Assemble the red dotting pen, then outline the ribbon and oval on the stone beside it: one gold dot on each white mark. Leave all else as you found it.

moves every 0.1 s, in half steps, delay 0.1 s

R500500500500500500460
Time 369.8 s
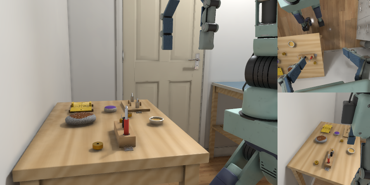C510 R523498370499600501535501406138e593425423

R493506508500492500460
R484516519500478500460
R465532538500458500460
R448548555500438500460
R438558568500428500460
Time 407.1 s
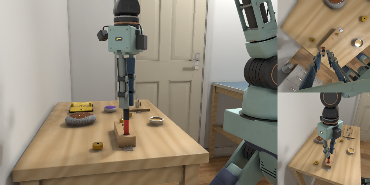C510 R491530394500600500528500596025e570431422

hold
hold
R500500500500500500475
hold
hold
hold
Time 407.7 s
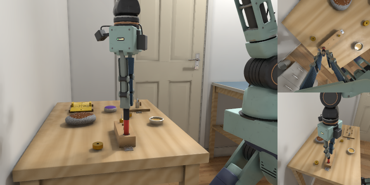C510 R491530393500600500524500597014e570431422

hold
hold
R500500500500526500500
R500500500500570500500
R500500500500600500500
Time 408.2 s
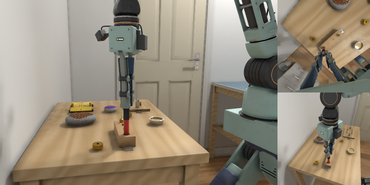C510 R491530393500600500538500592013e570431421

R499500502500610500500
R499500502500612500500
R501500503500610500500
R501500503501612498500
R502500501501612498500
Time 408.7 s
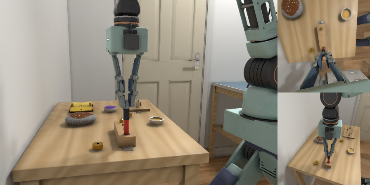C510 R491530393500600499599501514013e571431419

R502500501501612498500
R502500501501612498500
R500500500501610498500
R500500500501612498500
R500500500500610500500
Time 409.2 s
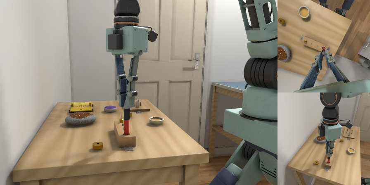C510 R491530393500600500561500421013e571431416

R500500500500610500500
R500500500500612500500
R500500500501610498500
R500500500501612498500
R500500500501612498500e506504481
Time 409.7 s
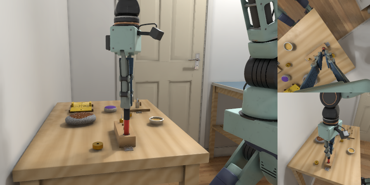C510 R491530393500600500462500408013e572432413

R502500501500612500500
R502500501500612500500
R502500501501614498500
R499500502501614498500
R502500501501612498500
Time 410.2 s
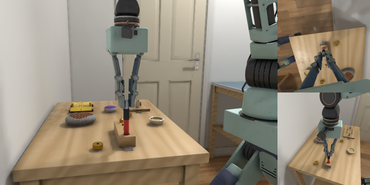C510 R491530393500600500401500487014e574432408

R502500501500612500500
R502500501500588500500
R500500500501542498500
R500500500501512498500
hold
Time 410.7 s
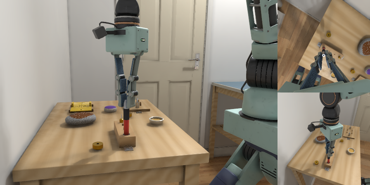C510 R491530394500600500417500555014e574433405

hold
R500500500500500500512
hold
hold
hold
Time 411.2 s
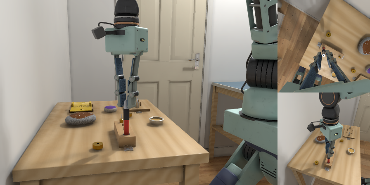C510 R491530394500600500417500556025e574433405

R500494500500490500500
R500484500500474500500
R498474506500450500500
R496468516500424500500
R493472534500408500500
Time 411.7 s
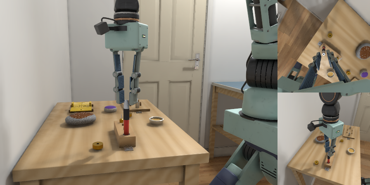C510 R491527394500600500407500537026e575432407

R487488555499402502500
R484508567500400500500
R485524565500402500500
R487544559500400500500
R488562556500402500500
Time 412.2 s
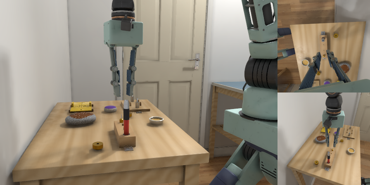C510 R488526408500600500413500450026e572431414

R488564545500416500500
R492550531499436502500
R497528518501462503500
R499512508502484501500
hold
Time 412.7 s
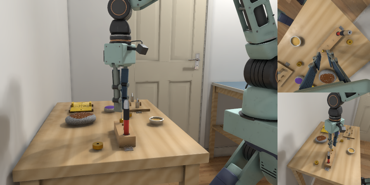C510 R485540419500600500465500406026e566434418

hold
hold
R500498500500486500500
R500500500500468500500
R500500500499444502500
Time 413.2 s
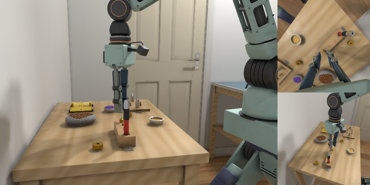C510 R485540419500600500469500405026e565434418

R502504501499428502500
R501520503500440500500
R500536500501464498500
R500540500
R500532500500496500500e487506488
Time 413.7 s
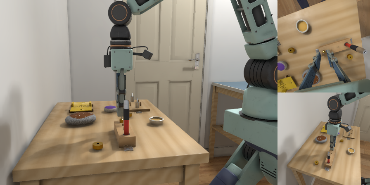C510 R485544419500600500518500402026e564434420

R500518500
hold
hold
hold
hold
R500500500500500500474
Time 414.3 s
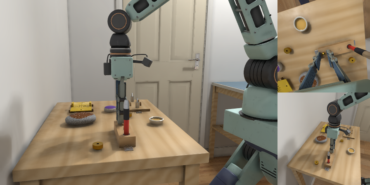C510 R485548419500600500520500402026e562435418

hold
hold
hold
hold
hold
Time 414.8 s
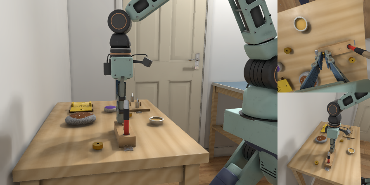C510 R485548419500600500520500402011e562435418

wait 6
R502492501
R502476501
R500452500
R498426499
R500410494
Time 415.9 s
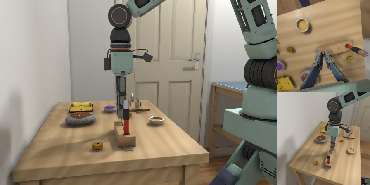C510 R485541419500600500520500402011e566433420

R503406488
R507420466
R512444438
R518472417
R519490409
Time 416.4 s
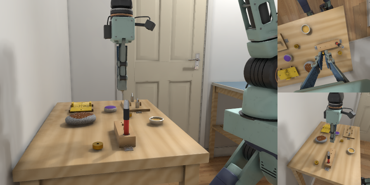C510 R487520409500600500520500402011e573430419

R518498419
R512502442
R506502468
R502500486
hold
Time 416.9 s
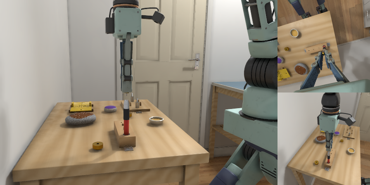C510 R491520394500600501520501402011e574430416

hold
hold
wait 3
R499506504
R498514506
R499520504
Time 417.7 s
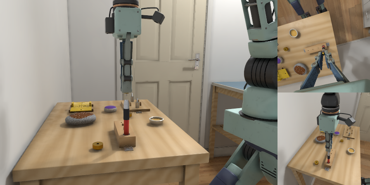C510 R491520393500600500520500402011e574430416

R500520500
R501514498
hold
hold
R501504498
R501496498
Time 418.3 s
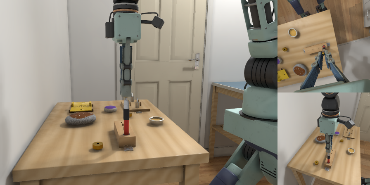C510 R491523394500600500520500402011e573431416

hold
R501498498
R501506498
R501514498
hold
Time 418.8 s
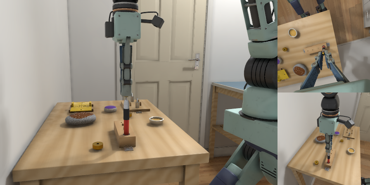C510 R491523393500600500520500402011e573431415

R500508500
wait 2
R500512500
R500518500
R500522500
R500524500
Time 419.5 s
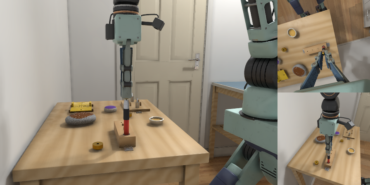C510 R491524393500600500520500402011e573431415

R500524500
hold
hold
R500508500
R500498500
